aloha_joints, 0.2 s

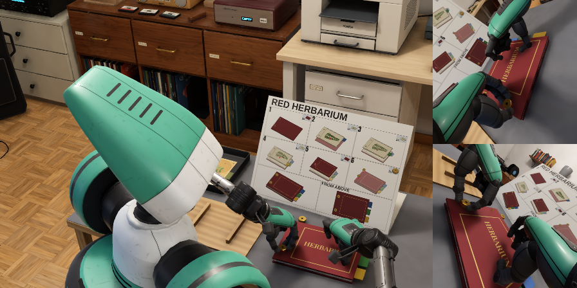R joints 67 31 -76 81 108 -39 -55, 534 37 27, 7 33 -94, 18 92 34, 30, tips 16 16 107, 16 78 108, 6 44 75, -10 40 66, -22 39 60. L joints 83 56 -100 131 33 -69 80, 425 115 34, -1 0 -100, -99 13 1, 13, tips 16 -33 124, 24 -62 125, 6 -61 124, -10 -40 63, -21 -39 57. Torso joints 236. Base. Camera -260 -784 1131, 41 72 -56, 84 -53 -7
[1.454, 0.984, -1.744, 2.281, 0.572, -1.204, 1.393, 0.14, 0.016, -0.033, 0.124, 0.024, -0.062, 0.125, 0.006, -0.061, 0.124, -0.010, -0.040, 0.063, -0.021, -0.039, 0.057, 1.167, 0.547, -1.321, 1.408, 1.889, -0.686, -0.953, 0.31, 0.016, 0.016, 0.107, 0.016, 0.078, 0.108, 0.006, 0.044, 0.075, -0.010, 0.040, 0.066, -0.022, 0.039, 0.060, 0.236, 0.000, 0.000, 0.000]

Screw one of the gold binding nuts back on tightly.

[1.557, 1.092, -1.833, 2.236, 0.781, -0.816, 0.865, 0.00, 0.016, -0.050, 0.118, 0.022, -0.053, 0.122, 0.006, -0.052, 0.121, -0.010, -0.040, 0.060, -0.021, -0.039, 0.055, 1.152, 0.546, -1.314, 1.400, 1.901, -0.684, -0.976, 0.32, 0.017, 0.014, 0.107, 0.016, 0.078, 0.108, 0.006, 0.044, 0.075, -0.010, 0.040, 0.066, -0.021, 0.039, 0.060, 0.236, 0.000, 0.000, 0.000]
